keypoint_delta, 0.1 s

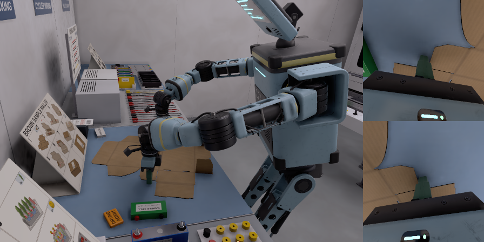R -77 634 1255, 0 100 6, 6 -6 100, 0. L -95 634 835, 0 100 -6, 5 6 100, 0. Base. Camera 647, 2 40 92, 100 -5 0

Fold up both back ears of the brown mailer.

R500501491499500496499500496 L502505513501500505501500505 B500500500
